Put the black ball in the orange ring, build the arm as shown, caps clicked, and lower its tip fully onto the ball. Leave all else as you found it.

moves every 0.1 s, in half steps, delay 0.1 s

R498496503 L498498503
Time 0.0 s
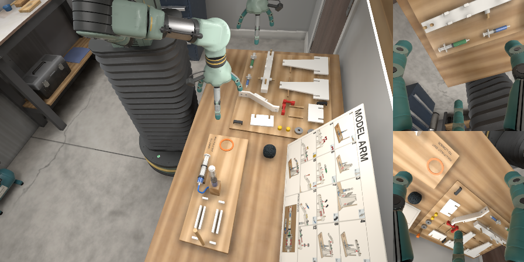C554 R504651392500600500509500600142t500418647i571541647m429541647e442560374 L548653488500600500491500400142t500582647i571459647m429459647e520603553

R497496501
R497494498
R494492494499502497500
R493488489498504496500
R490484482497506493500
R488480474497506493500
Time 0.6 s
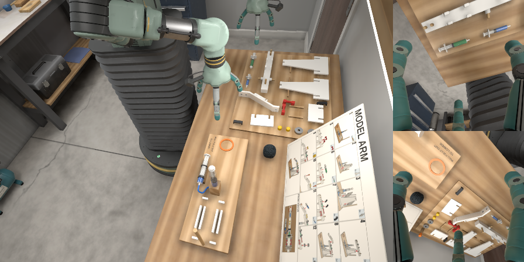C554 R503650390501600500510500599142t500418647i571541647m429541647e441560373 L548653489500600500491500400142t500582647i571459647m429459647e520603553

R483476469498508492500e467494497
R480474463496510491500
R478472459496510488500
R475472457496512488500
R473474456498512487500
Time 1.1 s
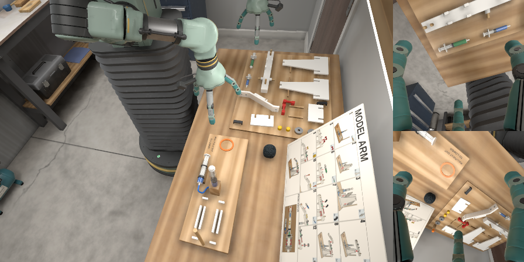C554 R500644381509600497518501598142t500418647i571541647m429541647e429560371 L548653489500600500491500400142t500582647i571459647m429459647e520603553

R469474454498514487500
R467476454499514486500
R464478455499514486500
R465484458500512484500
R464488460500512484500
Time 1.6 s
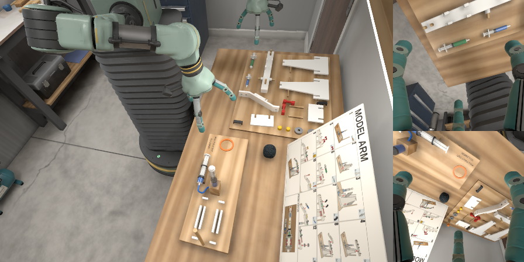C554 R494640372519598496527499596142t500418647i571541647m429541647e417562369 L548653488500600500491500400142t500582647i571459647m429459647e520603553

R466492463503512483500e437534488
R467496469505512484500e438542486
R471500474506510482500e444550485
R474506477506508482500e448554485
R480510483508508484500e453558486
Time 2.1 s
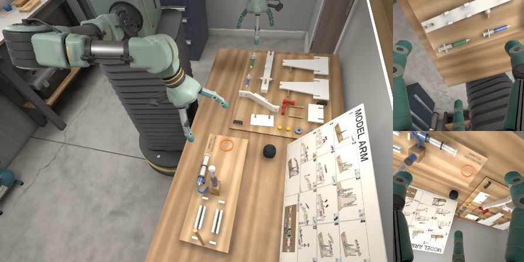C554 R488640364531595497534492594142t500418647i571541647m429541647e401569367 L548653488500600500491500400142t500582647i571459647m429459647e520603553

R483512490508506484500e460560485
R489514496506504485500e467564485
R496514500506502485500e474564485
R500516504508500486500e483562485
R505514508508500486500e485562486
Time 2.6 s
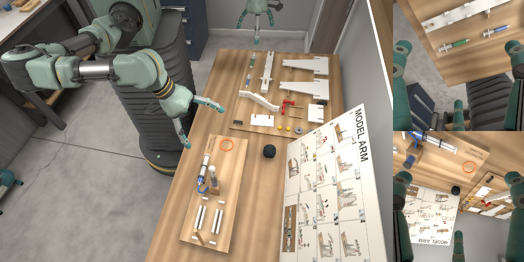C554 R486643362542591501536482592142t500418647i571541647m429541647e391582364 L548653489500600500491500400142t500582647i571459647m429459647e520603553

R508514510508498486500e489562487
R512512512505498487500e498558487
R514510515504496489500e503552488
R516508516504496489500e506544490
R516506516504496489500e508542491
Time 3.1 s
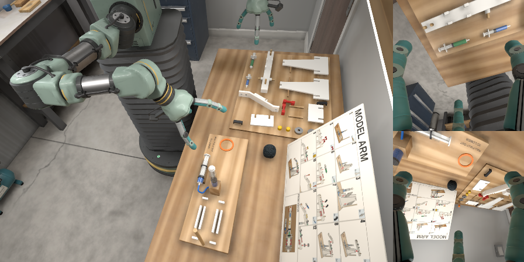C554 R489646364550586507532474591142t500418647i571541647m429541647e388594362 L548653488500600500491500400142t500582647i571459647m429459647e520603553

R516504516503496490500e505538491
R514502515502496492500e510534492
R512500514501496494500e511528493
R512500512501498494500e513524494
R510498511501498494500e508518495
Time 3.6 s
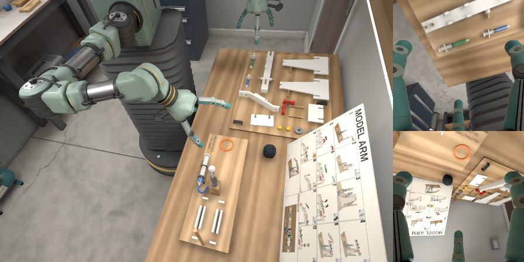C554 R492648367556582510527470591142t500418647i571541647m429541647e389602361 L548653488500600500491500400142t500582647i571459647m429459647e520603553

R507498509e509512496
R503496507e509510496
Re507508497
hold
hold
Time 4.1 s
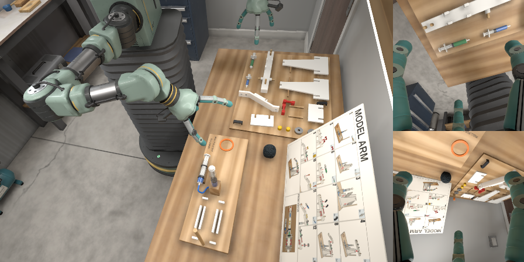C554 R494648368557581511526469591142t500418647i571541647m429541647e390605360 L548653489500600500491500400142t500582647i571459647m429459647e520603553

hold
hold
R498496503
R497494505
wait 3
R496496502 B500500499
B502498493
B504494482
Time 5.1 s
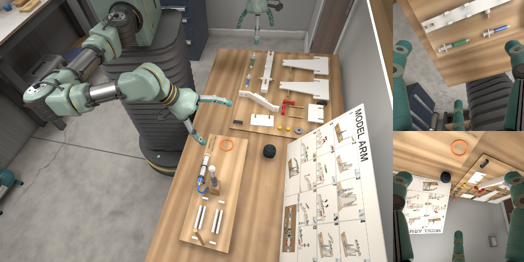C554 R494647368557581511526469591142t500418647i571541647m429541647e389605360 L548653488500600500491500400142t500582647i571459647m429459647e520603553

L498498499 B507489469
B509485457
B511481446
B513478438
B514476431
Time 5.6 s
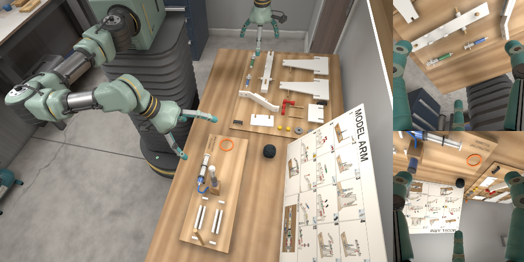C554 R480647353558581504538469587142t500418647i571541647m429541647e375605358 L548653465500600500479500402142t500582647i571459647m429459647e529603532

B515474425
B515473422
B516473421
B516473422
R500496504 B515474426
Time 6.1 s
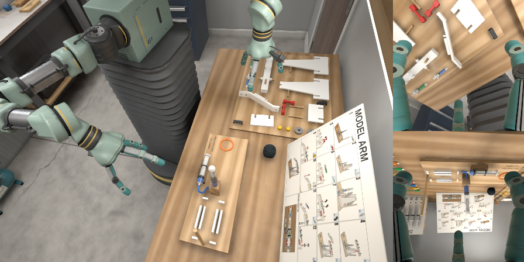C554 R442647325557581488560469574142t500418647i571541647m429541647e343605359 L539653415500600500453500412142t500582647i571459647m429459647e539603485

B514476432
L499496506 B512479439
B511482447
B509486458
B506490470
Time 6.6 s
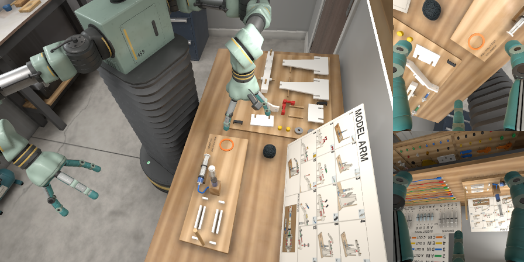C554 R404647311553581475576469557142t500418647i571541647m429541647e316605368 L520653374500600500433500426142t500582647i571459647m429459647e537603443

B503494483
hold
hold
hold
hold
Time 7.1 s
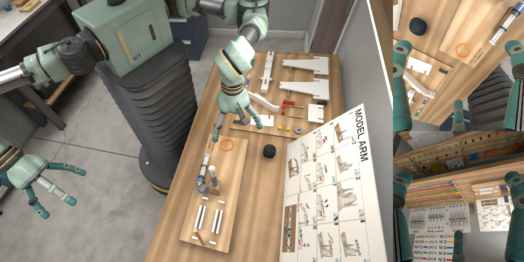C554 R394647309551581471579469553142t500418647i571541647m429541647e310605371 L514653366500600500429500430142t500582647i571459647m429459647e535603433

hold
hold
hold
hold
hold
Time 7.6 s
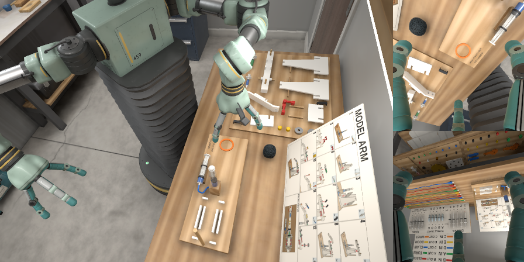C554 R394647309551581472579469553142t500418647i571541647m429541647e310605371 L513653366500600500429500430142t500582647i571459647m429459647e534603433

R501500503 L500500504
R501512503e503516495 L499512502e496516495
R499528502e503532495 L499530502e496532495
R501540503e503546495 L499542502e496546495
R501540503e503546495 L500540504e496544495
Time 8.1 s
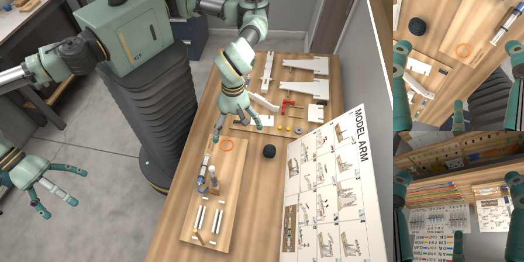C554 R394650309551581471579469553142t500418647i571541647m429541647e310607371 L514656366500600500429500430142t500582647i571459647m429459647e534606433

R500526504e502532497 L500526504
R500510504e503520495
Re503506495
hold
hold
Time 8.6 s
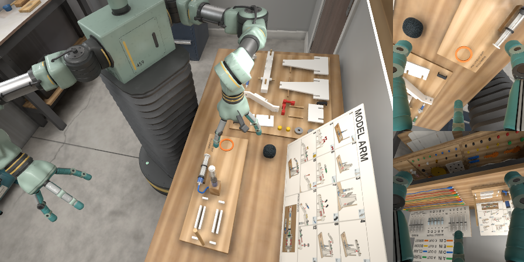C554 R394655309551581472579469553142t500418647i571541647m429541647e310613371 L513661366500600500429500430142t500582647i571459647m429459647e534612433

hold
Lt500499500i499501500m501501500
L505502503500498500500t500491500i492505500m508505500
L512506503500494500500t500488500i490506500m510506500
L523514500500490500500t500489500i490506500m510505500
L533520499500486500500t500492500i491505500m509505500
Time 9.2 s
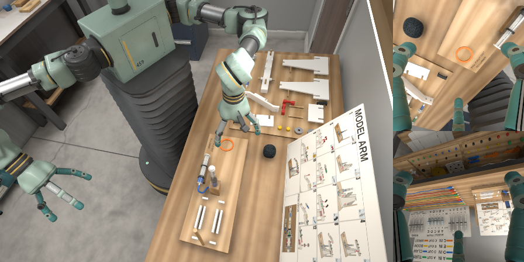C554 R394655309551581472579469553142t500418647i571541647m429541647e310613370 L514662366500600500430500429132t500574647i564463647m436463647e534612433

L540526499500482500500t500494500i490505500m510505500
L543528498500480500500t500495500i490505500m510506500
L543528498498480499500t500495500i490505500m509506500
L542528500498480499500t500493500i490506500m510506500
L544528501498480499500t500492500i490506500m510506500
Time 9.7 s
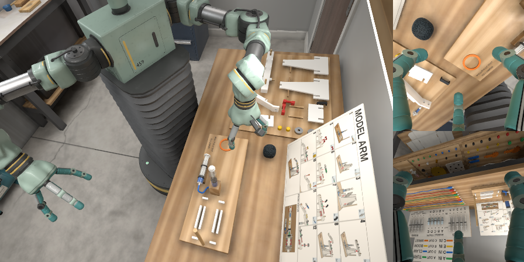C554 R395655309551581472579469553142t500418647i571541647m429541647e310613370 L522668365500600500439500421104t500564647i550471647m450471647e535615434

L543528498500478500500t500492500i491506500m510505500
L543528498500478500500t500492500i496503500m504502500
L543528498500480500500t500492500i497502500m504502500
L543528498498480499500t500491500
L545528499498480499500t500501500i497501500
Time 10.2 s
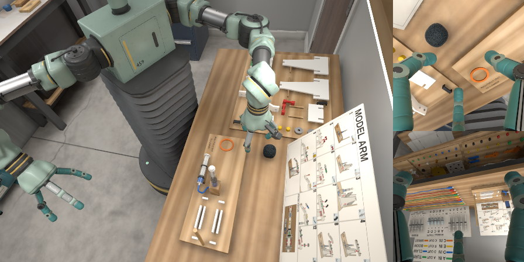C554 R394655309551581471579469553142t500418647i571541647m429541647e310613371 L532674364500600500453500412080t500551647i540477647m460477647e536620434

L543528498500480500500t500494499i489506498m511506498
L543528498500480500500t500496500i499500500m500500499
L542528500500480500500t500492499i493504499m507504499
L539526500498482499500t500499500i505497501m495497501
L532520501498484499500i504498500
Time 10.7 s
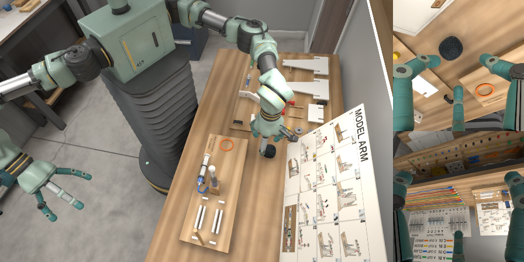C554 R394655309551581471579469553142t500418647i571541647m429541647e310613371 L541681363499600500466500406066t500544647i534480646m466480646e535623433

L523514500
L513506501501494498500
hold
hold
hold
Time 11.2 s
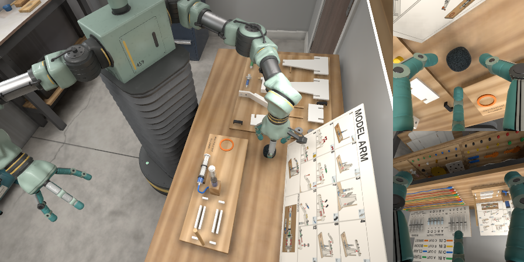C554 R394655309551581471579469553142t500418647i571541647m429541647e310613371 L546684362500600501474500404072t500544647i538478646m462478647e533625432

hold
hold
L499496506
L498494508
hold
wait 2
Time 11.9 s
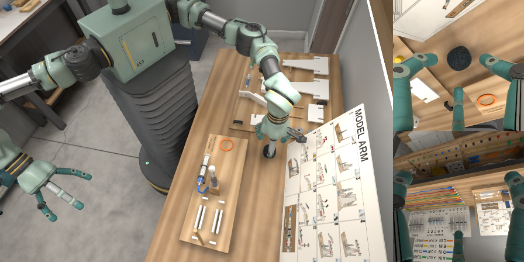C554 R394655309551581472579469553142t500418647i571541647m429541647e310613371 L546684363500600501474501404072t500544647i538478646m462478647e534625432

L499502502
L499510502497500501500
L499522502
L501532503
L501538503
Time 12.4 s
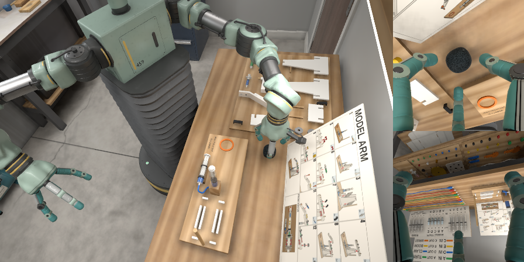C554 R394655309551581472579469553142t500418647i571541647m429541647e310613371 L546686362500600500474500404072t500544647i538478646m462478647e534626432

L499538502
L499532502
L499526502
L501516503
L500508504
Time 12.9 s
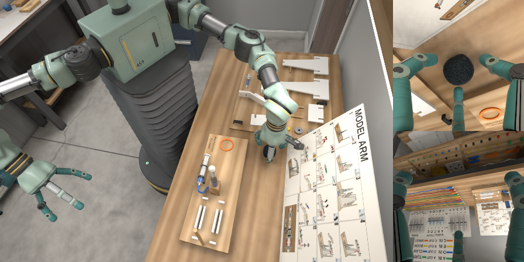C554 R394655309551581472579469553142t500418647i571541647m429541647e310613371 L546695362500600500474500403072t500544647i538478646m462478647e533631432

hold
hold
hold
Lt500496500i496502500m504502500
Lt500488500i490506500m511506500
Lt500488500i490506500
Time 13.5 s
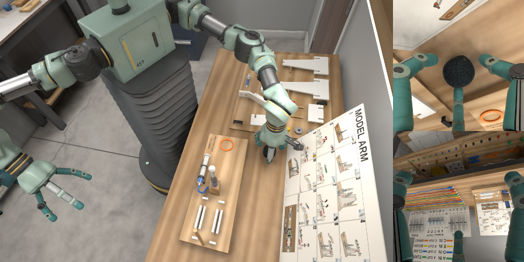C554 R394655309551581472579469553142t500418647i571541647m429541647e310613371 L546695362500600500474500404065t500540647i535480647m465480647e533632432

Lt500488500i490506500m511507500
Lt500499500i498501500m502502500
Lt500495499i494504499m507504498
Lt500492498i491505497m510506496
hold
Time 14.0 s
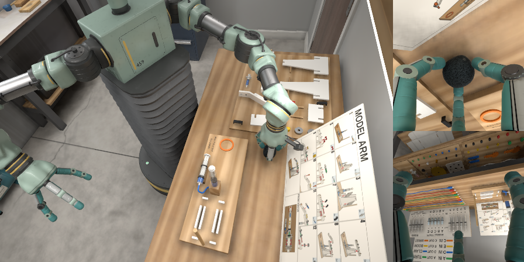C554 R394655309551581472579469553142t500418647i571541647m429541647e310613371 L546695362500600500474500404041t500529646i525486646m476486646e533632432

hold
Lt500495498i494504498m506504498
Lt500495498i494503498
Lt500495499
Lm505503499
L499494502i495503499
L499490502t500495499m506503499
L498478503i494503499m506504498
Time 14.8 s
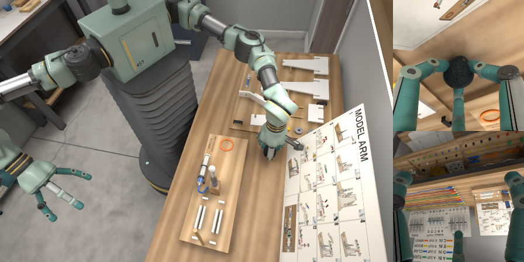C554 R394655309551581472579469553142t500418647i571541647m429541647e310613371 L546695362500600500474500404032t500524646i521488645m480488645e533632432

L497466505m506503498
L489454507500504500500t500497499i496502499m504502499e504482505
L474448512500510500500i498501499m502502499
L442458519500522500500t500499500i499501500m501501500
L415470526500532500500i499501500
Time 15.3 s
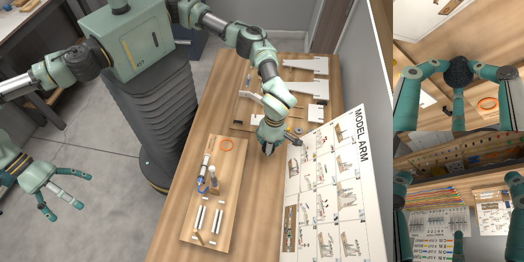C554 R395655309551581472579469553142t500418647i571541647m429541647e310613371 L542686363500600499469499405032t500524646i521488646m480488646e535628434

L390484532500542500500i499501500m501501500
L378490537501546503500t500499500i499501500
L375494537501548503500
L381496536501546503500e497512498
L403504530500538500500
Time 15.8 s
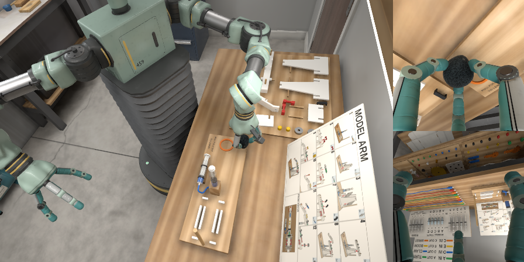C554 R394655309551581472579469553142t500418647i571541647m429541647e310613371 L520684369500600499442499419035t500525647i522487647m479488647e538627438

L428514522500528500500
L459522515502516501500i499501499m501501499
L481526508
L495522504
L499516502
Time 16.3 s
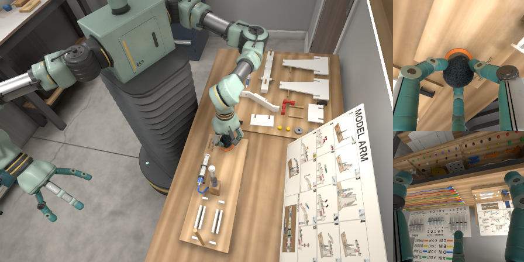C554 R394655309551581472579469553142t500418647i571541647m429541647e310613370 L507688372500600500430500429036t500525647i523487647m478487647e537631437

hold
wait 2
L501498503t500499500i498501500m502501500
Lt500502500i501499500m499500500
Lt500509500i506496500m493496500
Lt500512500i510494500m490494500
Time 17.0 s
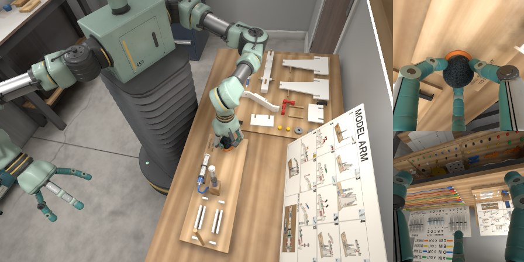C554 R394655309551581472579469553142t500418647i571541647m429541647e310613370 L507690372499600500430500429039t500527647i524486647m477486647e537632437

Lt500511499i509495499m490494499
Li506497500
Lm497499500
Lm499500500
hold
Lt500499500
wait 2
L500494504
L500488504
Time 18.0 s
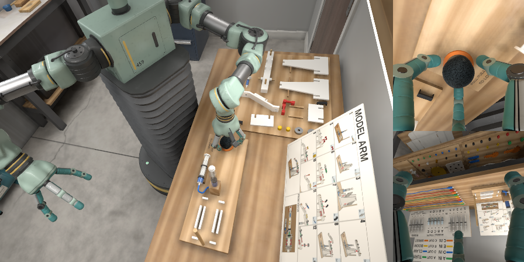C554 R394655309551581472579469553142t500418647i571541647m429541647e310613370 L507690372499600500430500429062t500539646i534481647m466481646e537632437

L500474504
L501462503
L499448502
L499442502
L499448502
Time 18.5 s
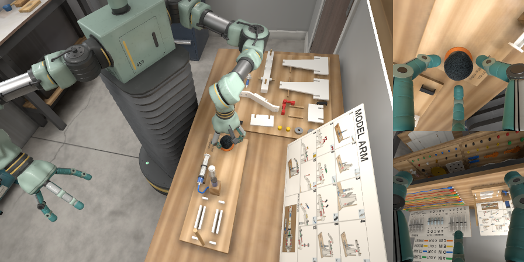C554 R394655309551581472579469553142t500418647i571541647m429541647e310613370 L508685372499600500430500429062t500539646i534481647m466481646e537629436

L500462504
L500478504
hold
L501496503
hold
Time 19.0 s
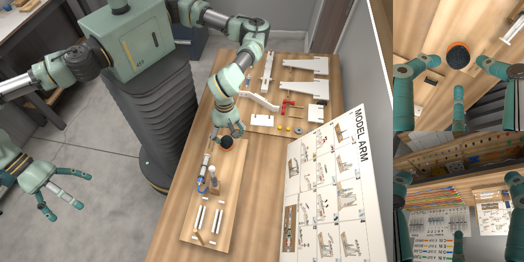C554 R394655309551581471579469553142t500418647i571541647m429541647e310613370 L507678372499600500430500429062t500539646i534481647m466481646e537623436

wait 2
L512498512498502499500t500505500i504498500m496498500
L528498524498502496500t500511500i509495500m491495500
L559498545496500491500e536500549
L583498564495500485500e546496567
L600498578494500483500e554492586
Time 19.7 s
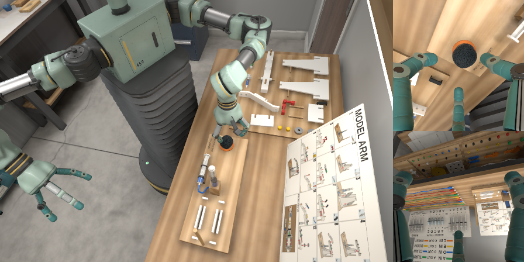C554 R394656309551581472579469553142t500418647i571541647m429541647e310613370 L514678376503600499429501429080t500548646i541477647m459477646e543623443

L605496581494500483500m499499500e551492591
L607496582496500484500
L608496581497500482500
L607498582497500482500
L607498582495502481500
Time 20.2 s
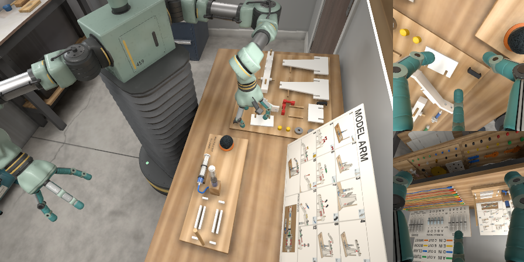C554 R395655309551581471579469553142t500418647i571541647m429541647e310613371 L537678393516599495430508429082t500550646i542476647m457475646e553621465

L610498584495502481500
L614498586495500481500
L614498586495500481500
L610498584494500483500e510504601
L608500581494500483500e504510598
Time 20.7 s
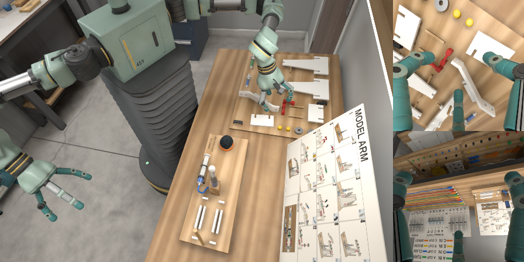C554 R395655309551581471579469553142t500418647i571541647m429541647e310613371 L559678409528596492431514429082t500550646i542476647m457475646e557619483

L606504580494500483500e500514591
L606508580495500481500
L605514581495500481500
L605520581495502481500
L602520579496502484500
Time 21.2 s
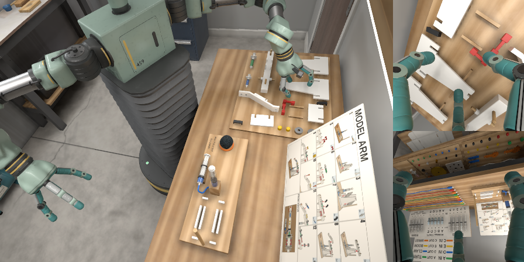C554 R395655309551581471579469553142t500418647i571541647m429541647e310613370 L582679426540591488433520429082t500550646i542476647m457475646e557622504

L583516564497500486500
L557510545497500489500
L528504524
hold
L502498504
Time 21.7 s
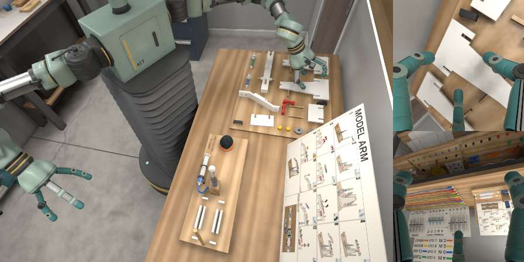C554 R395655309551581471579469553142t500418647i571541647m429541647e310613370 L599683439549586485434525429082t500550646i542476647m457475646e554624516

hold
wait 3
L497498501
hold
hold
hold
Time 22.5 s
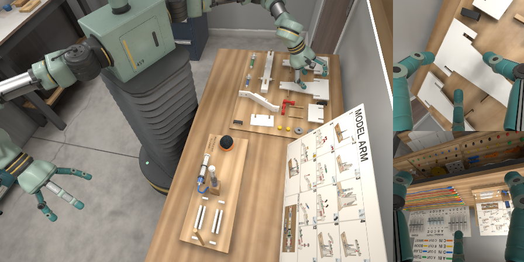C554 R395655309551581471579469553142t500418647i571541647m429541647e310613370 L599683439549586486434525429082t500550646i542476647m457475646e554624516

L502504501
L505510499
L513520498
L516528496
L520532498
L518532497
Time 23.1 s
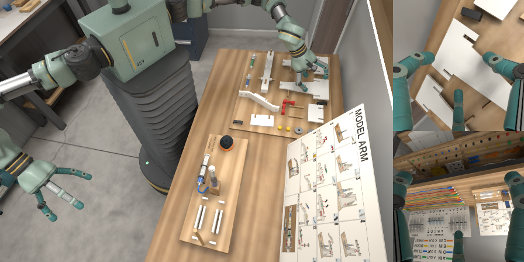C554 R395655309551581471579469553142t500418647i571541647m429541647e310613370 L602687438549586486434525429082t500550646i542476647m457475646e555626514

L515528498
L513522498
L510514499
hold
L502502501
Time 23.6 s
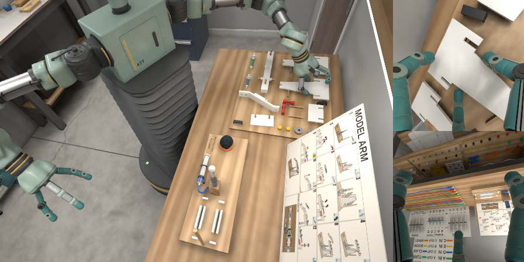C554 R395655309551581471579469553142t500418647i571541647m429541647e310613370 L605692437549586486435525429082t500550646i542476647m457475646e555629512

hold
hold
Lt500496500i496502500m504502500
Lt500488500i490506500m510506500
Lt500488500i490506500m510506500
Lt500501500i490506500m499500500
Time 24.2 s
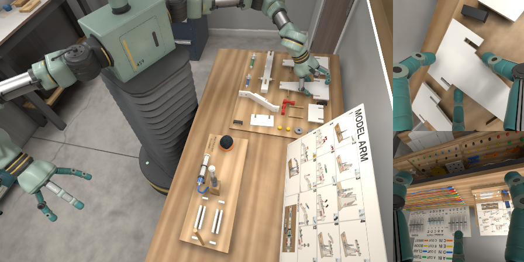C554 R395655309551581471579469553142t500418647i571541647m429541647e310613370 L605693437549586486434525429076t500546646i539477647m460477647e555629512

Lt500498499i498501499m504505499
Lt500494499i496502498m509509498
Lt500489498i493504497m514510497
hold
Lt500487498i493504498m514512497
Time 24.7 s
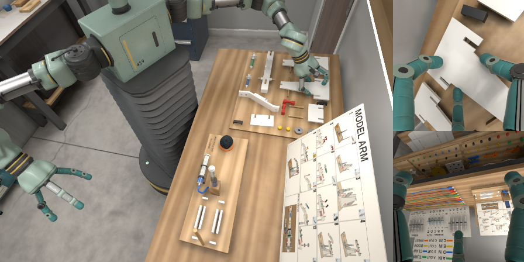C554 R395655309551581471579469553142t500418647i571541647m429541647e310613370 L605693437549586486434525429064t500544646i528484645m464476646e555629512

Lt500487498m511513497
Lm510514497
hold
Lm510516497
hold
R501496503t500504500i497498500m503498500
R507488504499498502500t500512500i490494500m510494500
